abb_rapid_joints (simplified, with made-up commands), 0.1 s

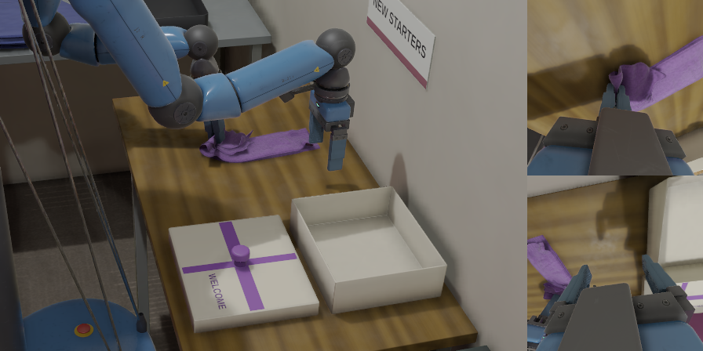R joints -6 20 85 0 -105 8, 552 -167 915, 0 0 -100, -4 -100 0, 94. L joints -18 -7 101 4 -85 66, 407 91 821, 13 -12 -98, 73 -66 18, 7. Torso joints 755. Base. Camera -109 -1507 1842, 31 77 -56, 94 -34 4
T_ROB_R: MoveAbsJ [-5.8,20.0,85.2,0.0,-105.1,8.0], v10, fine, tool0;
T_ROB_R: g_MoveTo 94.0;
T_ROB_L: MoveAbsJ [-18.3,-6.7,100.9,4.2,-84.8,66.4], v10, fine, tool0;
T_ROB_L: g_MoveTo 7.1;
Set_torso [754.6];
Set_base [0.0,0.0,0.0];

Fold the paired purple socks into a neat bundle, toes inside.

T_ROB_R: MoveAbsJ [-5.8,20.0,85.3,0.0,-105.2,8.0], v10, fine, tool0;
T_ROB_L: MoveAbsJ [-20.0,-2.1,100.8,2.1,-92.4,72.4], v200, fine, tool0;
T_ROB_L: g_MoveTo 5.2;
